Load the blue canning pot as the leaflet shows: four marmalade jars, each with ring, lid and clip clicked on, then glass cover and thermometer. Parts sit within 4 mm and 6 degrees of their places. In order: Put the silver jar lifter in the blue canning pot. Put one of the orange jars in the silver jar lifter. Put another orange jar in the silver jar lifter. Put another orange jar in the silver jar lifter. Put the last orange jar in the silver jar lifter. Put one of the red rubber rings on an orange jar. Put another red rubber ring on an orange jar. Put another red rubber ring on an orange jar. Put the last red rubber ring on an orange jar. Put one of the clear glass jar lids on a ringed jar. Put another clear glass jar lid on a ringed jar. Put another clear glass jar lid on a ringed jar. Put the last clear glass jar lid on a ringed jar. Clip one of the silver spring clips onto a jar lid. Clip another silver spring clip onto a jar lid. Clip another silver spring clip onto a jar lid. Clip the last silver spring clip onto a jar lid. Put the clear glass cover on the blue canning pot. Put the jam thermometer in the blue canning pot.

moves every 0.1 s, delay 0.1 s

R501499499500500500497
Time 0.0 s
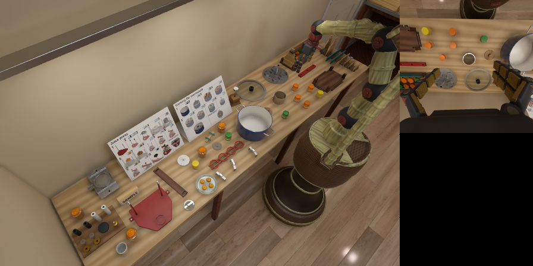C555 R668765572501600500428500431132e700654481

R500501502
R500504508500500500487
R499511519
R498520531500500500477
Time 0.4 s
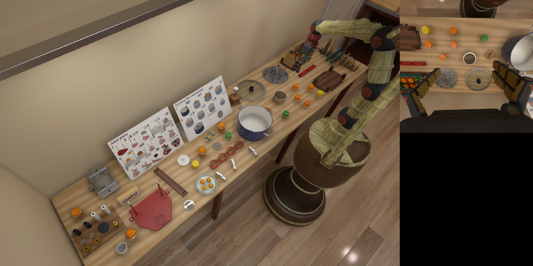C555 R667768576501600499428500431124e699656486

R497527542
R497531549501500500478
R497533551
R496534551501500501480
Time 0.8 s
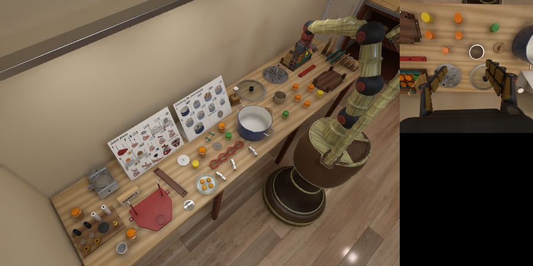C555 R665782596501600498428500431095e693664508

R496533552
R496533552502500500481
R496533552
R496533552502500500478
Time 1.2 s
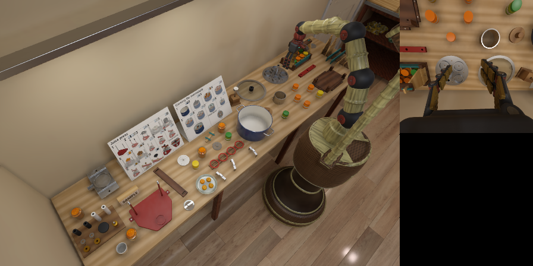C555 R664797619501600498428499431072e688679530

R496533552502500501500
R496534552502500501484
R496531548
R496527542502500500491
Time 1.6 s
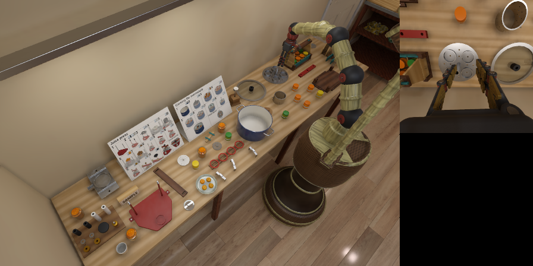C555 R662814644500600498427499431046e685699550

R497519532
R498512520
R499504510
hold
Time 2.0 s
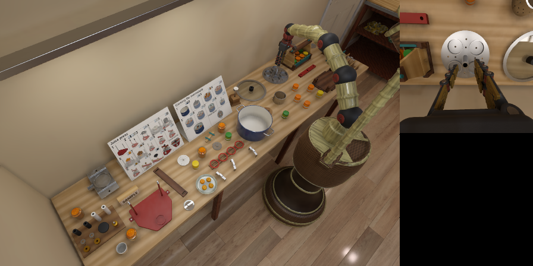C555 R661819653500600498427499431044e684711557

hold
hold
hold
hold
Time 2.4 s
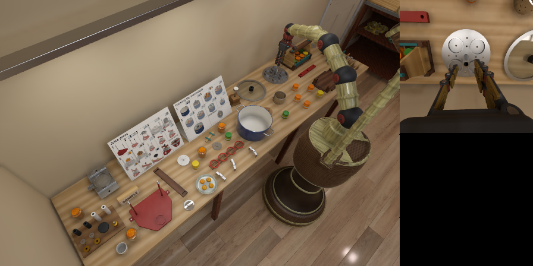C555 R661819653500600499427500431044e684711557

hold
R500496497
hold
hold
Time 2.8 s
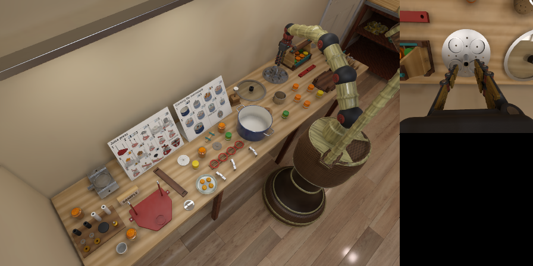C555 R661819653500600500427500431044e684710557

hold
hold
R500505499
R500512500
R500519500
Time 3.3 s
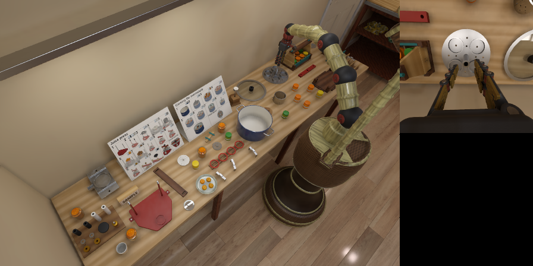C555 R661821653500600499427500431044e684712558

R500521499
R500520498
R500515498
R500507498
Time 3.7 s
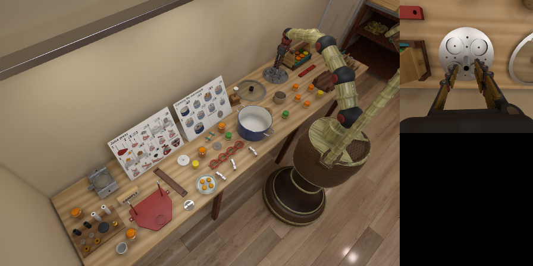C555 R661830653500600499427500431044e684717560

hold
hold
R500498498501500500460
R500498498501500500460
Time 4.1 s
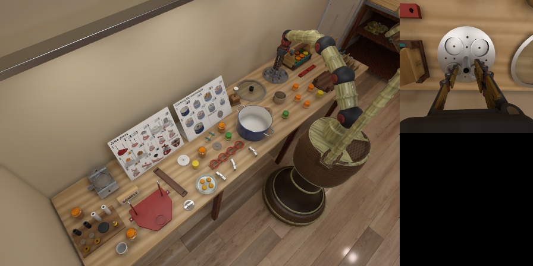C555 R661832653500600500427500431044e683717560

R500498498500500500460
hold
hold
hold
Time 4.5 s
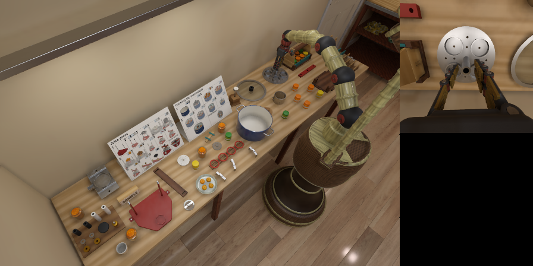C555 R661832653500600500427500431044e683717560

hold
hold
R500498499500500500460
hold
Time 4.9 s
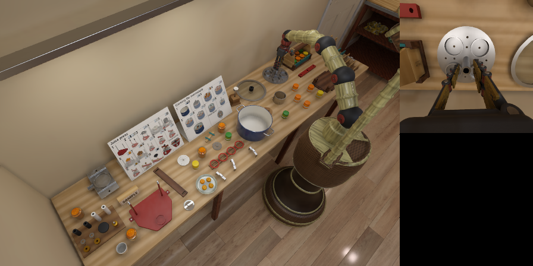C555 R661832653500600500427500431030e683717560

hold
R500498498
hold
hold
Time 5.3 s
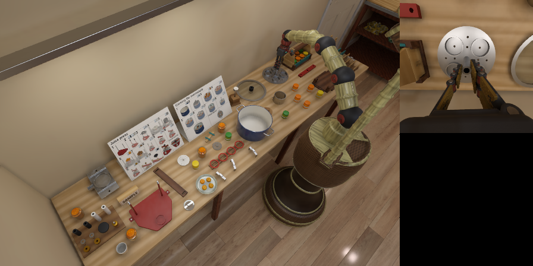C555 R661832653500600500427500431022e683717560

hold
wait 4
R500497497
hold
hold
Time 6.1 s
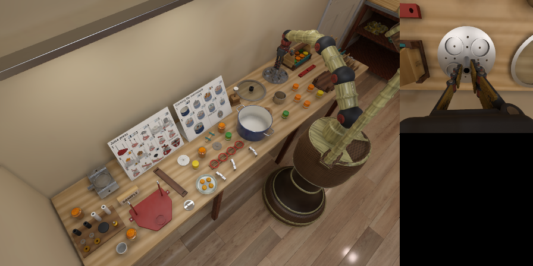C555 R661832653500600500427500431022e683717559

hold
R500490499
R500481499
R500464499
R500449497
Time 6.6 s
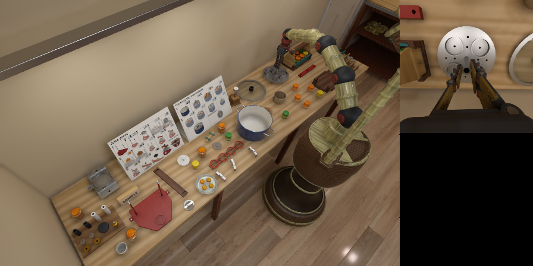C555 R661825653500600500427500431022e684713558

R499438494
R496435489
R489445474
R481459458
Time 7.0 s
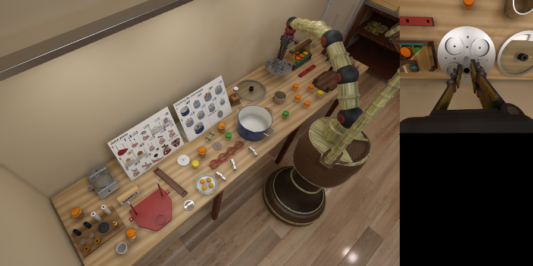C555 R659801648500600500427500431022e684698549

R475474445
R473482441
R473489439499499500500
R474490440
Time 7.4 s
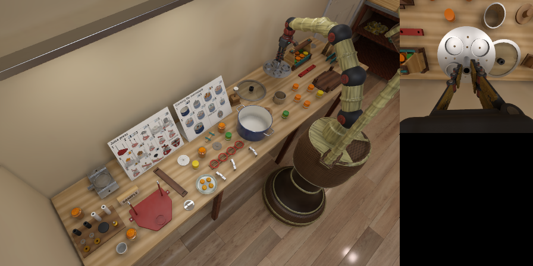C555 R647793623500600501428501431022e681681531

R474490440
R473489440
R473489439
R473489439
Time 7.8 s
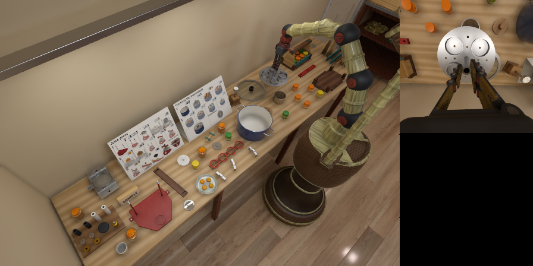C555 R636790598500600501428501431022e680671514

R473490439
R473490440499499501500
R473491440
R473492440
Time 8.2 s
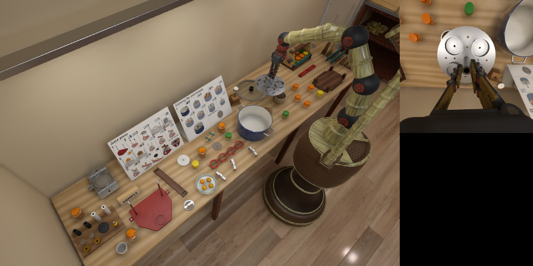C555 R624787571500600501428501430022e679664498

R473494440
R473496440
R473497440
R473498440498499500500
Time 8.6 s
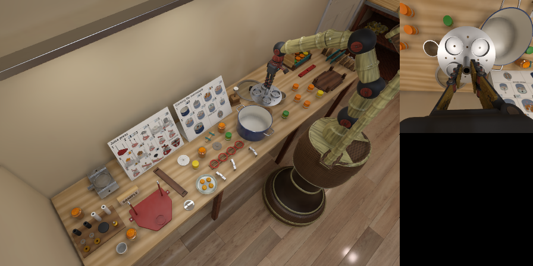C555 R612786545500600501428501430022e679660486

R474499440
R475503443
R479513453
R485524465
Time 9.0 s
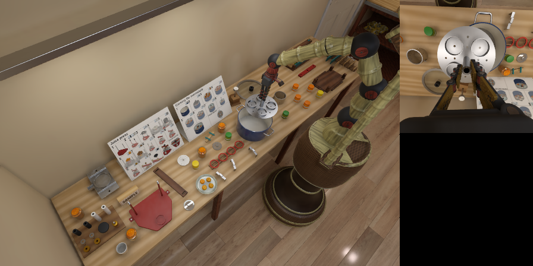C555 R601789522500600501429501430022e677660479

R492524481
R497517494
R500507500
hold
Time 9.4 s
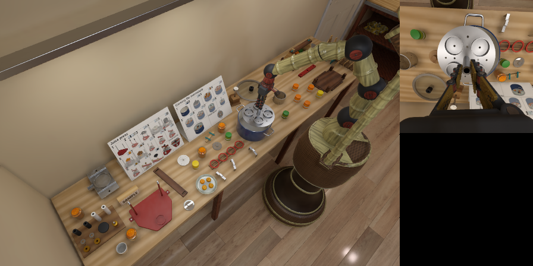C555 R599798517500600500429500430022e672663479

hold
hold
hold
hold
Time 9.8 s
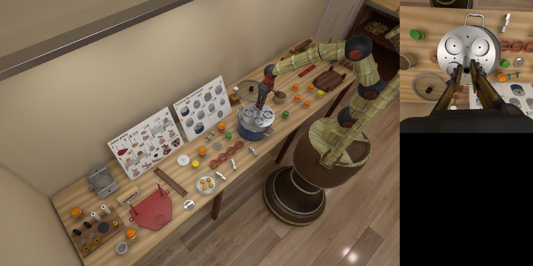C555 R599798516500600500429500429022e672663479

hold
R502497502
hold
R502498501
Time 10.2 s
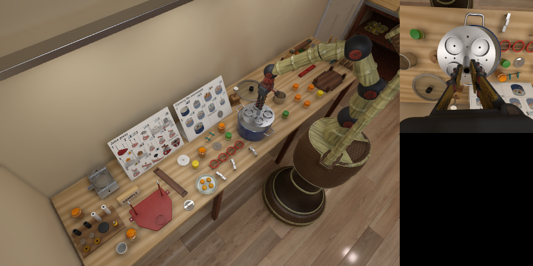C555 R599798517500600500429500429022e672663480

R502498500
hold
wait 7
R502496499
hold
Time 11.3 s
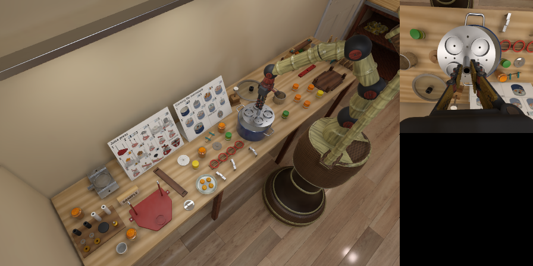C555 R599798517500600500429500429022e672663480

hold
hold
R497498496
R492498493
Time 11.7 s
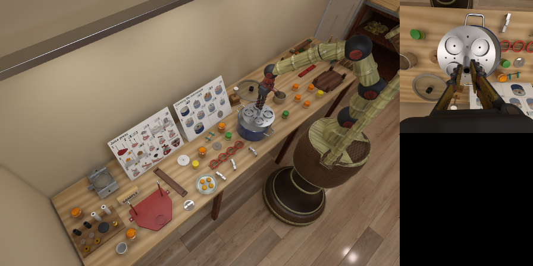C555 R598798516500600500429500430022e672663479

R491499491
R493500492
R497502495
R500503499
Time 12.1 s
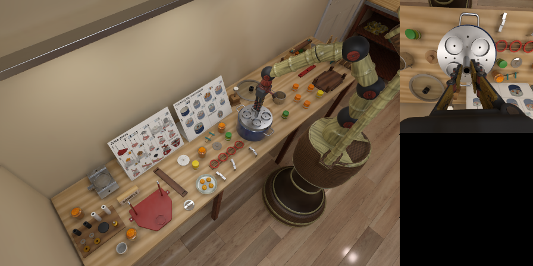C555 R594799513500600500429500429022e669664479

R502503501
R502503501
R501503500
R501504499
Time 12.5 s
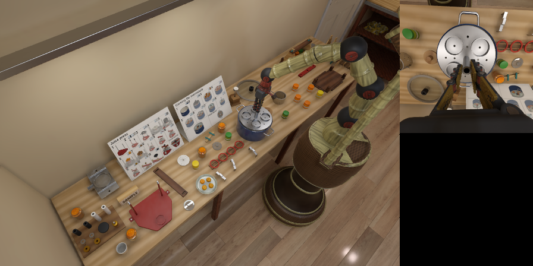C555 R595802513500600500429500430022e668665480

R501506499
R502511500
R502519500
R502528500
